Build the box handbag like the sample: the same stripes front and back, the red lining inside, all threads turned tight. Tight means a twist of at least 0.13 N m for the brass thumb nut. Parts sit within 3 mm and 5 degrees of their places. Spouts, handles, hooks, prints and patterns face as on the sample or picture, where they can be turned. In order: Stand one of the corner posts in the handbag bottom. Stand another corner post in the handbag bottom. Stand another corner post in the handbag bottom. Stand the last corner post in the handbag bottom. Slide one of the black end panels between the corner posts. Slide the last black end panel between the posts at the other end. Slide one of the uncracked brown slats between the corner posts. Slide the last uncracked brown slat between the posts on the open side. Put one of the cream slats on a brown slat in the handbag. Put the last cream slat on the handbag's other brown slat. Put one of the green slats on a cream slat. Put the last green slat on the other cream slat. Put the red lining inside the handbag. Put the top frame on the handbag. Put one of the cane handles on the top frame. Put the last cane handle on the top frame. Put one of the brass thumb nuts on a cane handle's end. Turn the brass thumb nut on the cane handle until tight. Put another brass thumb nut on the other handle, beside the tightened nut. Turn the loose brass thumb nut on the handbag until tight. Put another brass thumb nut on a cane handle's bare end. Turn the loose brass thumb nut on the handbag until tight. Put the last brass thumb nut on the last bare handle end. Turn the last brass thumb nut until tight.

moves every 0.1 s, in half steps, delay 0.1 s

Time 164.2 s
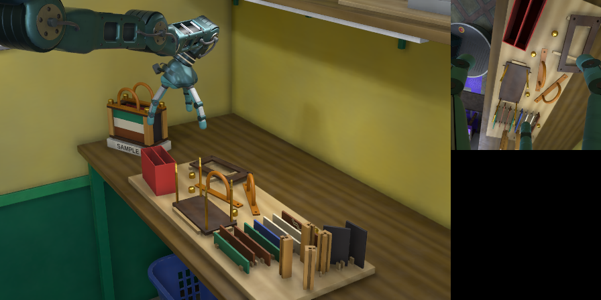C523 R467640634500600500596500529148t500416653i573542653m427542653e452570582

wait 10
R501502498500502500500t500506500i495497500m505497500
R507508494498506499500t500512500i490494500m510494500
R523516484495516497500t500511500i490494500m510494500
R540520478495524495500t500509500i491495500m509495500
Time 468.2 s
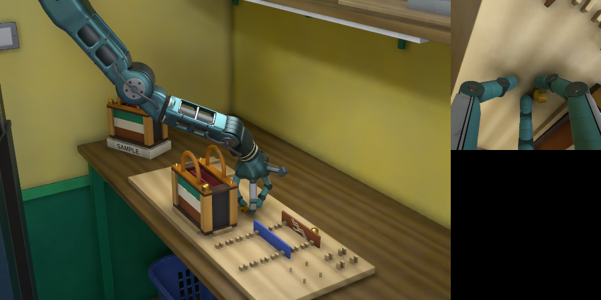C523 R515696610500600500415500447029t500476652i520511652m481511652e444605598

hold
hold
R500500500
hold
Rt500501500i502501500
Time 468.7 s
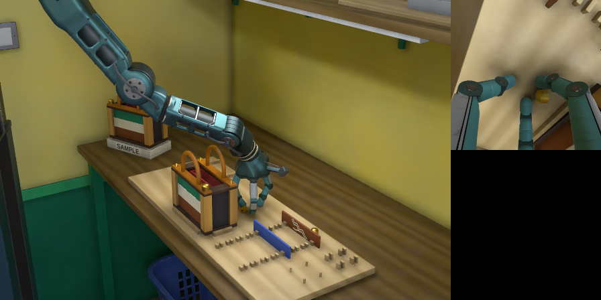C523 R516696610500600500415500447034t500474653i521512652m478513653e444605598

hold
Rt500498500i505503500m496502500
Rt500496500i504502500m495503500
Rm495503500
Rm498501500
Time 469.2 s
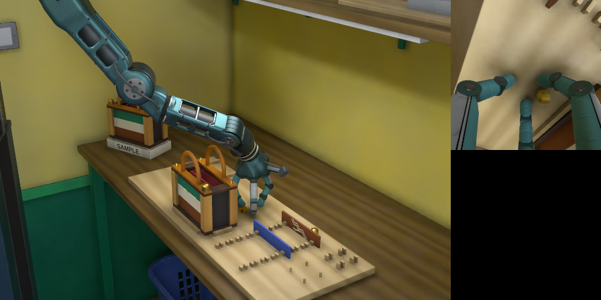C523 R516696610500600500415500447042t500471653i525514652m474515652e444605598

hold
Rm501499500
hold
Rm502499500
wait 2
R500490500
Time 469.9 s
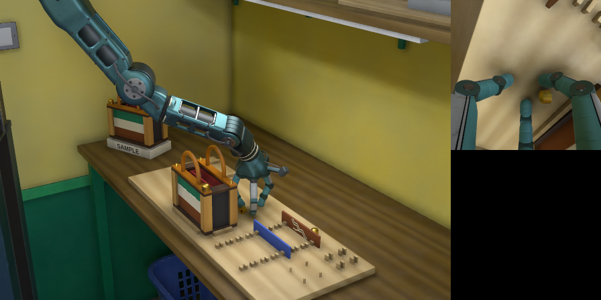C523 R516696611500600500415500447041t500471653i525514652m475514652e444605598

R498476500t500502500i498499500m502499500
R498448500500494500500t500505498i494497498m505497498
R496424499500486500500t500516494i480489491m520489491
R490432494498470500500t500501500i499500500m501500500
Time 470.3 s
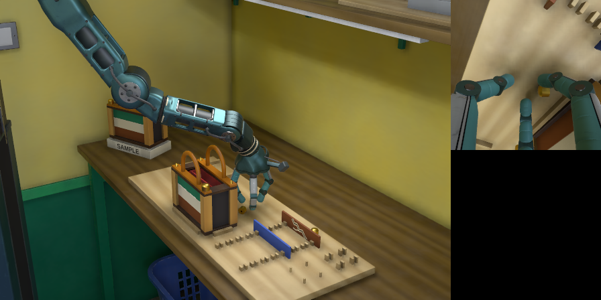C523 R515688611500600500417500444033t500475651i521512651m479512651e437609598

R486458493497452503500t500507498i491495497m509495497
R486480493499446502500t500493503i508505504m491505504
R488494493499448502500m494504503
R490500494499462502500
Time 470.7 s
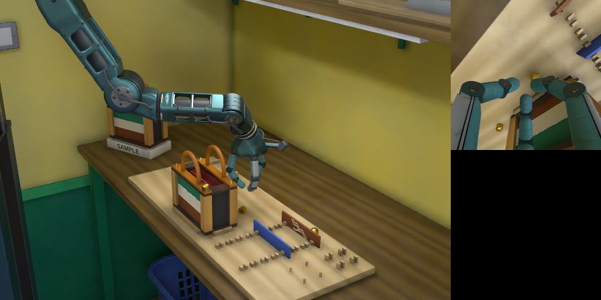C523 R512680609500600498440499420023t500478651i517510650m483510650e437609596

R495500497500478502500t500498501
hold
R498500500
hold
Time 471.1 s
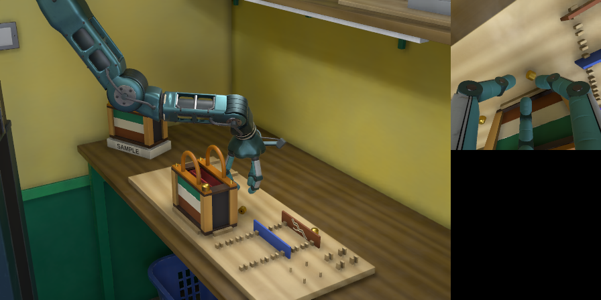C523 R511680609499600498452498412033t500474652i521512652m479512652e439608595

hold
hold
R500510500e502508500
R500524500e502524500
R500538500e500538500
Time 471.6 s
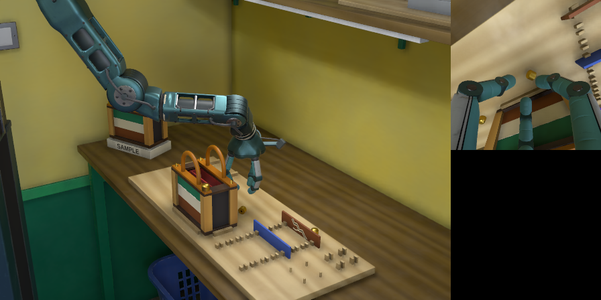C523 R511681609499600498452498412033t500474652i521512652m478512652e439610595

R500542500e500542500
R500534500e500538500
R500520500e500524500
hold
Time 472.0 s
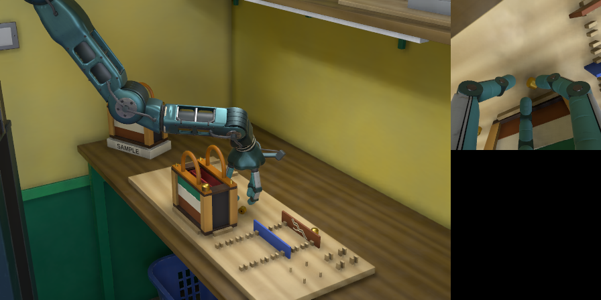C523 R511689609499600498452498412033t500474652i521512652m478512652e439618595

hold
R498502499
R498506499498498500500
R495514497
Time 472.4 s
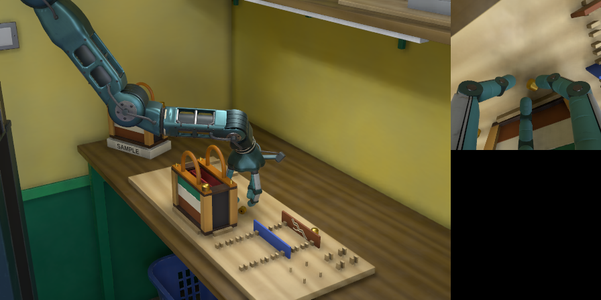C523 R511690608499600498452498412033t500474652i521512652m478512652e439618595

R495518497
R498522499
R500522500
R500514500
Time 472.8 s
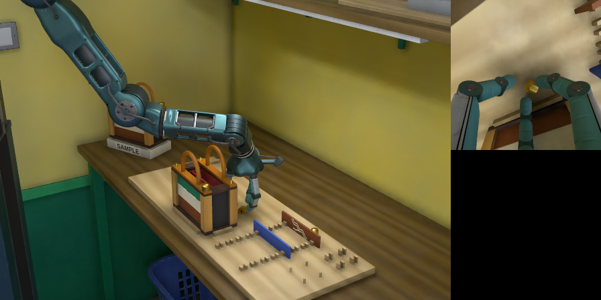C523 R510694608499600497453497412033t500474652i521512652m478512652e439617595

R500508500
hold
hold
Rt500503500i499499501m502499500
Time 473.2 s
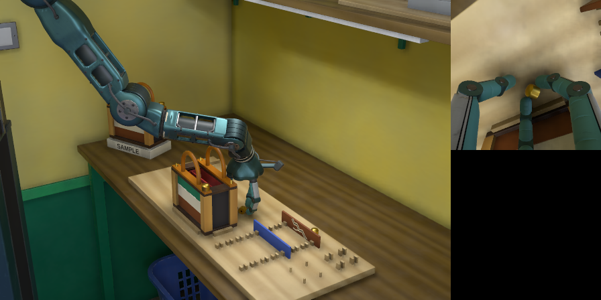C523 R510695608499600497453497412033t500475652i521512652m478512652e440617595

Rt500505500i497498501m504498500
Rt500505500i496498500
Rt500505500i495497500m504498500
Rt500501499i498499499m502499499
Rt500504498i494496497m506497497
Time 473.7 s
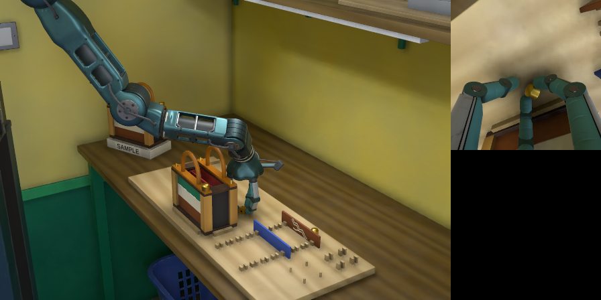C523 R510695608499600497453497412023t500481652i517510653m483510652e440617595

Rt500507497i490494495m510494495
Rt500508497i489494495m511494495
hold
hold
